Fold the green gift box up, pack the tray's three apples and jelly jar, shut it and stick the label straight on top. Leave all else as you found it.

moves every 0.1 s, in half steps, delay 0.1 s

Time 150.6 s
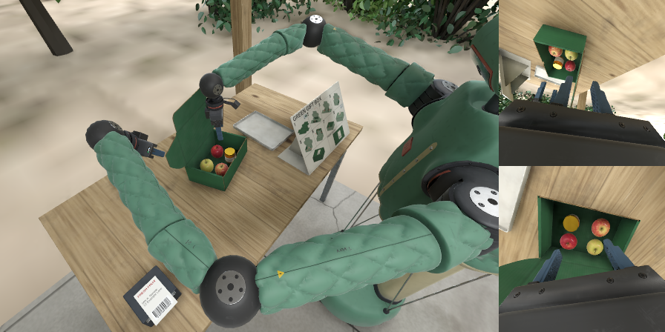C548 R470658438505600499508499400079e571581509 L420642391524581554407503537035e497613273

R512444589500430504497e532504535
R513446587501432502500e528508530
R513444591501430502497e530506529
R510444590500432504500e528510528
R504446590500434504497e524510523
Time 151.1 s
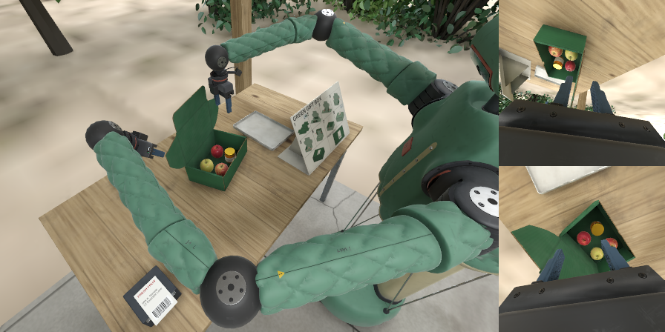C548 R472644462502600501568499426070e585579521 L420642391524581554407503537035e497613273

R477458592499440503500e497516503
R447472586501450502497e469516480
R431490562501470502500
R435498537501488502497
R461502517
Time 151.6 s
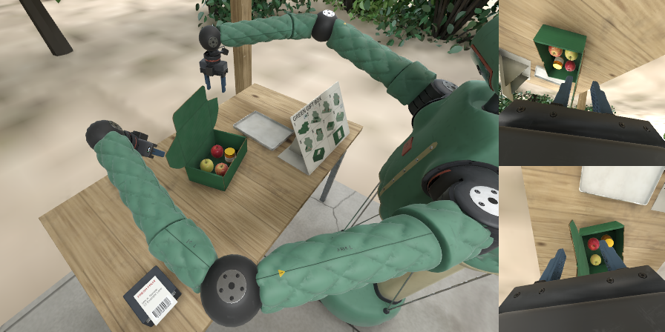C548 R461635486499600500594501467061e586580523 L419642391524581554407503537035e497613273

R489500504503500501497
hold
R506496498500500500497
hold
R500500500500500500497
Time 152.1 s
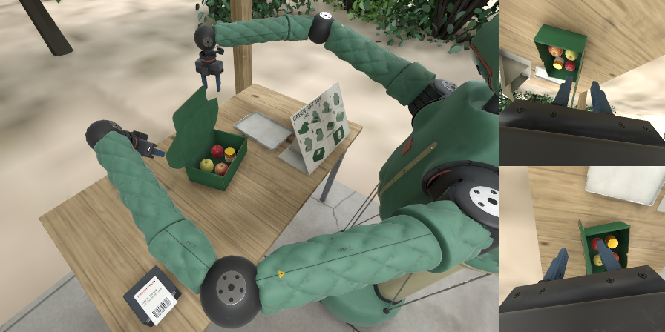C548 R458635487499600500595501468055e583581520 L420642391524581554407503537035e497613273

hold
R502496499500500500497
hold
R504496500501500502497
hold
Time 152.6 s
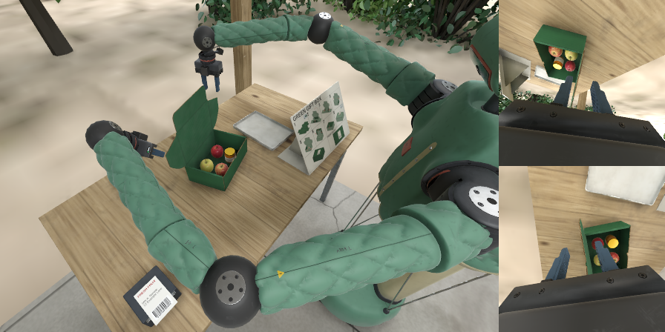C548 R458635487499600501595501468049e582581520 L419642391524581554407503537035e497613273

R503498501500500500497
hold
R503498501500500500497
R504496500
R504498500498500501495 L505498502
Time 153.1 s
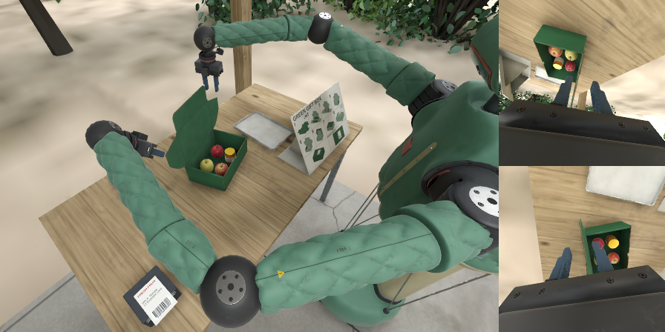C548 R458635487499600501595501468040e582582520 L419642391524581554407503537035e497613273

R502508499 L507510508
R500520500500502500500 L508524516501502502500
R498534501e475522484 L512540526501502504500
R498544501e473526485 L516546530501502504500
R498544501499502498500e473534485 L514540527501500504500
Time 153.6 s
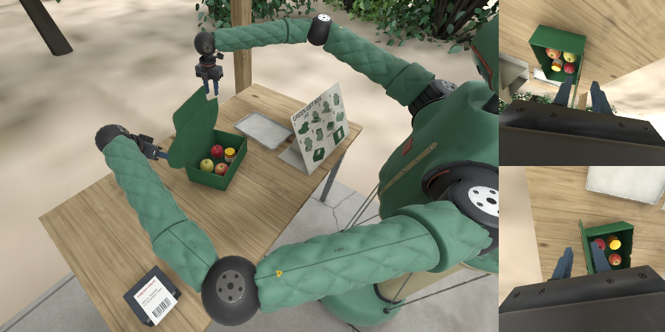C548 R457641487499600500594501467035e582583520 L421649395523581554407501538035e497616274

R500544500e473536485 L511530519501500504500
R499536498e477530485 L508514510
R502524499
R502510499
R503502501
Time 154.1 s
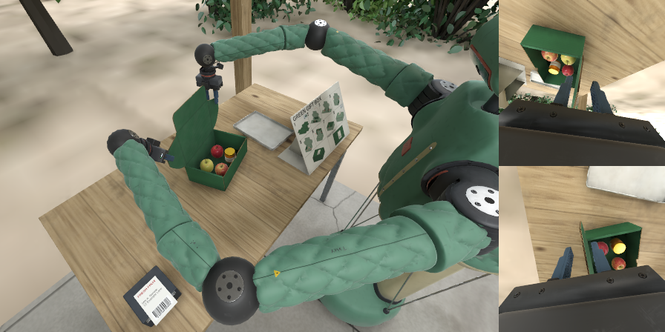C548 R456651487500600500594500466035e580588520 L423655399522581555408500538035e497620274

hold
R503498501500502500465 L503498501500500500465
hold
hold
hold
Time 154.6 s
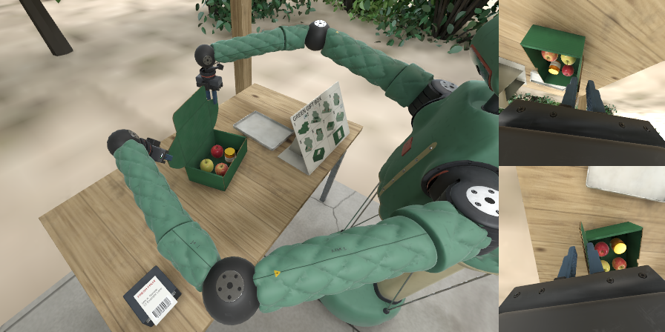C548 R456652487500600500594500465020e580589520 L423655399522581555408500538018e497620274

hold
hold
hold
hold
hold
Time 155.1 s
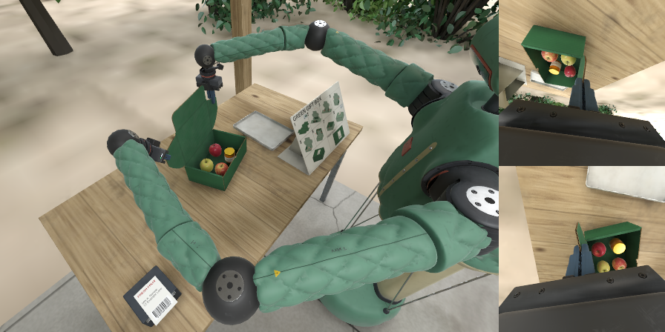C548 R456652487500600500594500465002e580589520 L423655399522581555408500538002e497620275

hold
L503494503
hold
hold
hold
R507496497501514502500 L513494500500486500500
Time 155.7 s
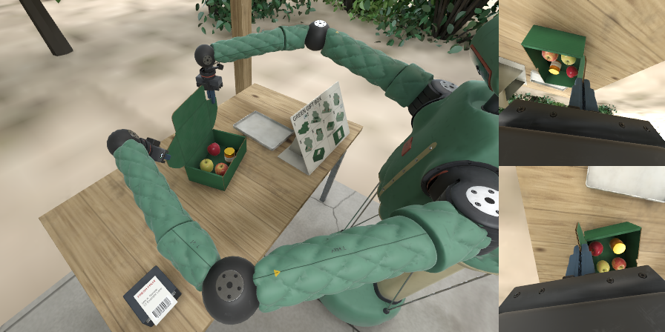C548 R456652487500600500594500465002e580589520 L423655399522581554408500538002e497620275

R515496494501528502500 L522494496500472500500
R519496489500542500500 L532494494501458502500e511500460
R520496486500550500500 L535494497500450500500e514490456
R522496483500554500500 L539494501500446500500e513484461
R521498482500556500500 L540496504500444500500e510480471
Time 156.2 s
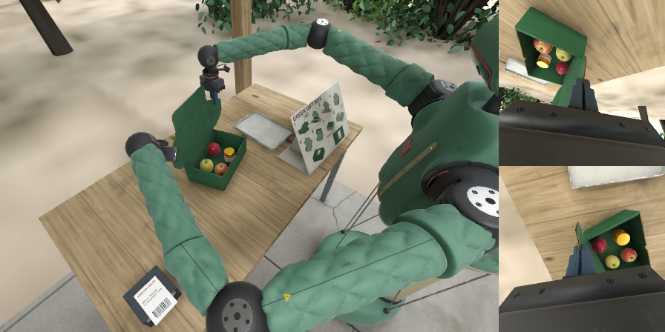C548 R460652485500600500577501436002e582588522 L429655397502581559400500504002e501618262

R518498480500556500500 L540496509500444500500
R516496479500558500500e487498488 L537494514500442500500
R515496477500558500500e484496485 L536496516500444500500
R512496474500558500500e483496483 L535496519500444500500
R508498476498554501500e478502482 L534496522499444498500
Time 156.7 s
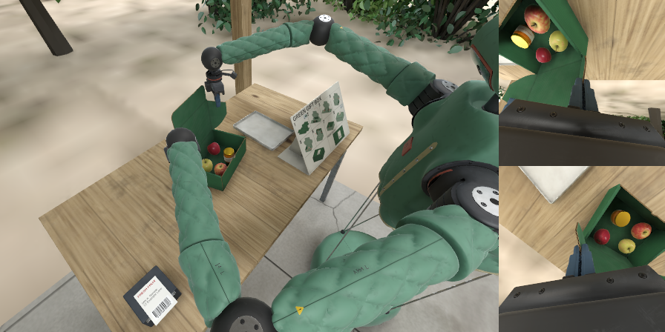C548 R464652479499600501534501406002e584584523 L438655400471580552412499452002e504610254

R505496474498556501500e478498481 L531494527499442498500
R504496475500556500500 L528494528500444500500
R503496473501556502500 L526496531501446502500
R505500473500554506500 L528500530504446505500
R511504472503550514500e496496495 L529504527506448511500
